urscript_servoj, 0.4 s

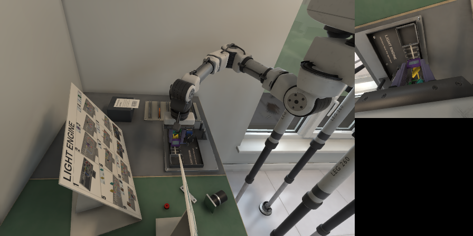R joints 68 94 -95 121 91 -84 -37, 650 -58 873, 0 0 -100, 100 -1 0, 35. Torso joints 634. Base. Camera 751 476 1389, -14 -79 -60, -99 10 10
servoj([1.1941, 1.6423, -1.6602, 2.1196, 1.5821, -1.4585, -0.6439])
rq_move(174)
set_torso([0.634])
set_base([0.000, 0.000, 0.0000])

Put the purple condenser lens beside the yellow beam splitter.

servoj([1.1908, 1.6447, -1.6920, 2.1191, 1.5659, -1.4295, -0.6410])
rq_move(255)
set_torso([0.627])
set_base([0.000, 0.000, -0.0001])
